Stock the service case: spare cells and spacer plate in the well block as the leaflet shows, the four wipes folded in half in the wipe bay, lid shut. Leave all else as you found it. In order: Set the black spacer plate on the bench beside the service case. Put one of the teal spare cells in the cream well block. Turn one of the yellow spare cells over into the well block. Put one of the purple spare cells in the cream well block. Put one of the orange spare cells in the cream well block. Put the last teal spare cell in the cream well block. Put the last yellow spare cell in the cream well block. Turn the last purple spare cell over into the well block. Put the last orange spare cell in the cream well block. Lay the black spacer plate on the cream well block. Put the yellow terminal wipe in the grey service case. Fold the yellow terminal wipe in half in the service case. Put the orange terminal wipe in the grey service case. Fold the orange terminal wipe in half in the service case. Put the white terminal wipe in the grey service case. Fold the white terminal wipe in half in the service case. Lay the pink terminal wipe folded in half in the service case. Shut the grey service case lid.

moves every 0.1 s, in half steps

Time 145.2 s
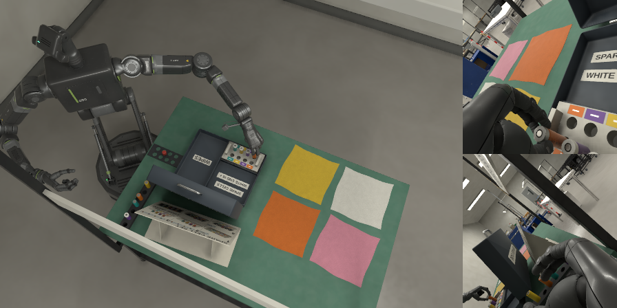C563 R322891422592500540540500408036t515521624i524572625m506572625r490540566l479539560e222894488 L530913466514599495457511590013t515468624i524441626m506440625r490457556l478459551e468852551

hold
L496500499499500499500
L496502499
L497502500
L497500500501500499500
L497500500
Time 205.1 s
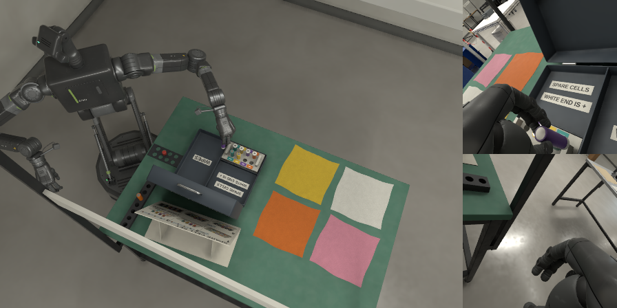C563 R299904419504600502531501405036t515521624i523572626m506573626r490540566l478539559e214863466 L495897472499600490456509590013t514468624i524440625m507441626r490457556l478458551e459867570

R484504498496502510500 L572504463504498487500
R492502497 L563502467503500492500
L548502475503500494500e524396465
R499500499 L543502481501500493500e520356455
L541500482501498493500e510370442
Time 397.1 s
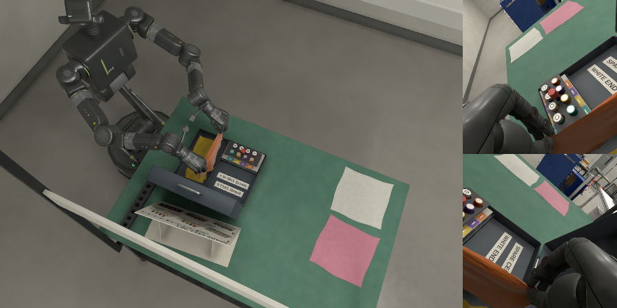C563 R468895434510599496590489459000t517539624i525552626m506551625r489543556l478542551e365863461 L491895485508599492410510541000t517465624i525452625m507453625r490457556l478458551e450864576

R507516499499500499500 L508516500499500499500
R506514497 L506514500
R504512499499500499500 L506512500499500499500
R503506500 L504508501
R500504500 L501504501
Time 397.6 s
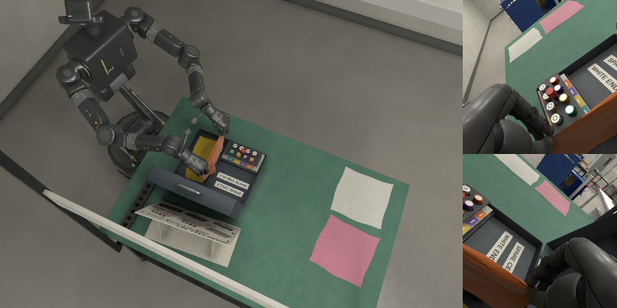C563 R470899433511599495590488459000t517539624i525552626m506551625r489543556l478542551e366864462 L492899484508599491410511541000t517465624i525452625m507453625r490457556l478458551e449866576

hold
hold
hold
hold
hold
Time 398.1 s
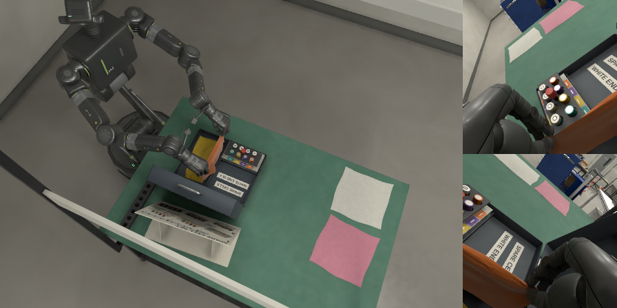C563 R470899433511599495590488459000t517539624i525552626m506551625r489543556l478542551e366864462 L492899484508599491410511541000t517465624i525452625m507453625r490457556l478458551e449866576

hold
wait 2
R500498503 L499500504
R500502503 L499502504
R497506503 L499506504
R496510501 L500510503
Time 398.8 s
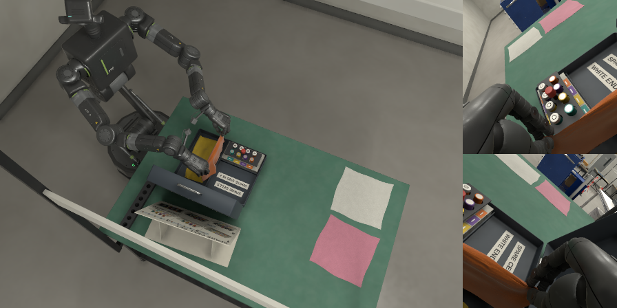C563 R470900433511599495590488459000t517539624i525552626m506551625r489543556l478542551e366864463 L492900484508599491410511541000t517465624i525452625m507453625r490457556l478458551e449866576

R496512501 L497514503
R496514504 L496516504
R491516506 L493516507500500497500
R487518507499500499500 L489516508
R483518508 L483518508e501510510
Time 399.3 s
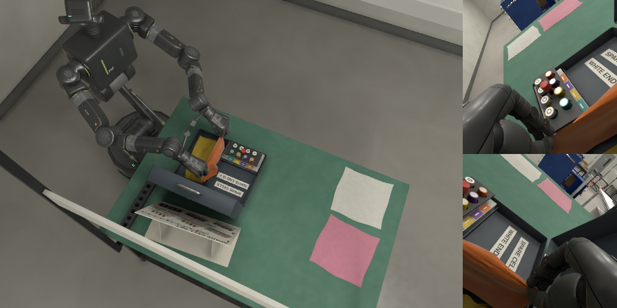C563 R468905434511599495590488459000t517539624i525552626m506551625r489543556l478542551e364868462 L491905485510599491410513541000t517465624i525452625m507453625r490457556l478458551e448869577

R479518510499500499500 L480520511499500499500
R474520511499500499500 L476520512
R472522514500500497500 L473522515
R470524515 L470524515499500499500
R470526515e466518491 L469528517
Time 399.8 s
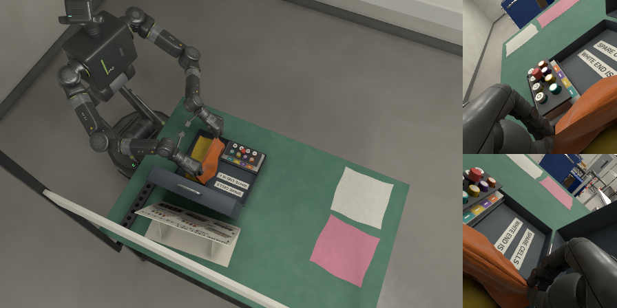C563 R461912437513599494590486459000t517539624i525552626m506551625r489543556l478542551e356875460 L484912488511599490410514541000t517465624i525452625m507453625r490457556l478458551e448874582

R469528517499500499500 L469528517
R467528515 L470526515
R469528514 L469528517
R470526515 L469528517500500497500
R472524514 L472526517
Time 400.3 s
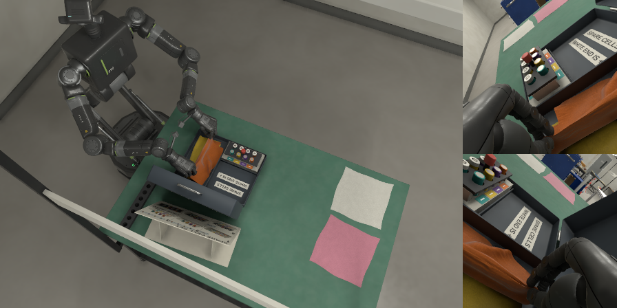C563 R453920441514599494590485459000t517539624i525552626m506551625r489543556l478542551e346880458 L475920492512599490410515541000t517465624i525452625m507453625r490457556l478458551e446881586

R474522514 L474524514
R477522511 L479520513
R479520510 L480520511e498508510
R479518510 L480518511
R479518510 L480518511
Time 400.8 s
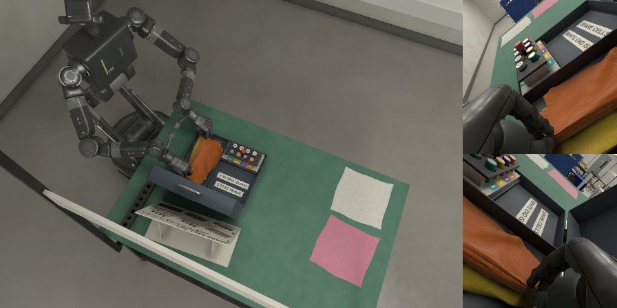C563 R447927444514599494590485459000t517539624i525552626m506551625r489543556l478542551e340884458 L469926494512599490410516541000t517465624i525452625m507453625r490457556l478458551e445885589

R482516510 L483516511
R486514508 L484514510
R490508507t499511496 L490510507
R493504504 L494506506
hold
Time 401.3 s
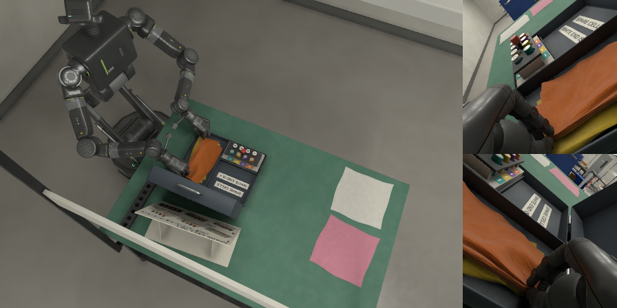C563 R444930445514599494590485459000t517539624i525552626m506552625r489543556l478542551e336886458 L466930496512599490410515541000t517465624i525452625m507453625r490457556l478458551e444887591

hold
R499498501
R499498501499500499500
hold
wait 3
Rt499506498i498498499m500500499r500499502l500499501 Lt499493498i499501499m499500499r500501502l500501501
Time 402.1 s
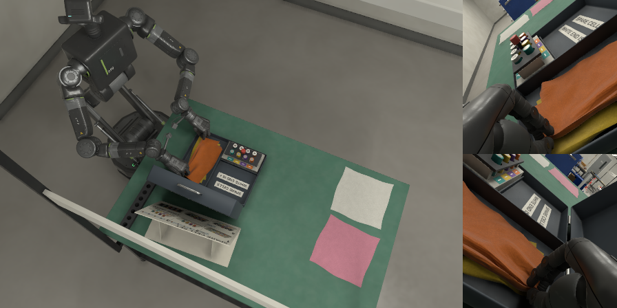C563 R444930445514599493590484459000t517539624i525552626m506552625r489543556l478542551e336886458 L466930496512599490410515541000t517465624i525452625m507453625r490457556l478458551e444887591

Rt498497500i499506500m500508500r500498506l501499503 Lt498501500i501490502m500489500r500501504l501502506
Rt498490500i500514501m500513500r501497507l501497506 Lt498506500i500485501m499485499r500502508l501502505
Rt498488500i500513500m500513500r500499507l501498507 Lt498508501i500483501m500483501l500501504
Rt499491500i500508499m500508500 Li499488500l500500502
Rt500497500i500502499m500503500r500501503 Lt500503500i499496499m500495501r500500502l500500502
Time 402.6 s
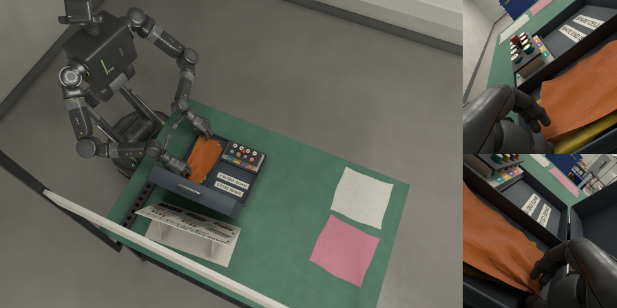C563 R444930445514599493590485459022t515529624i524565626m506565625r490540564l479539558e336886458 L467930496512599490410515541021t515471625i525435626m506436625r490460564l478461556e444887591

Rr500500502l500500501 Lm500499500r500500502
Rl500500501 Ll501500502
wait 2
R500496503 Ll500500501
L499496501
R500494503
L500494503
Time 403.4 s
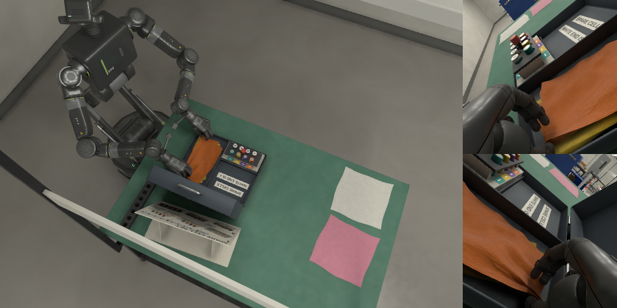C563 R444929445514599493590484459022t515528624i524566625m506566625r490540566l478539560e336886458 L466930496512599490410515541022t515472624i524435625m506435625r490460566l478461560e444887591

L500494503
R499496501
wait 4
R500496503
R501496504
R503496506 L500498503
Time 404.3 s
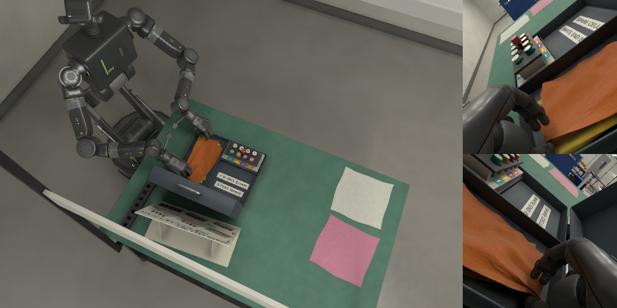C563 R444929445514599493590484459022t515528624i524566625m506566625r490540566l478539560e336886458 L467929496512599490410515541022t515472624i524435625m506435625r490460566l478461560e444887591

hold
hold
hold
L500496503
R499496501 L500494503
R499494501 L500492503
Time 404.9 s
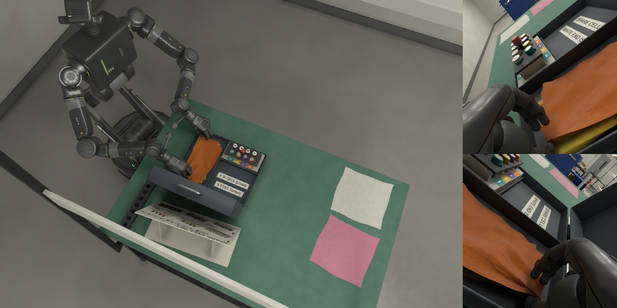C563 R444929445514599493590484459022t515528624i524566625m506566625r490540566l478539560e336886458 L467929496512599490410515541022t515472624i524435625m506435625r490460566l478461560e444887591

R500490503 L499492504
R499490504 L497492503
R497488503 L497490503
R497488503 L500488503
R499486504 L500486503
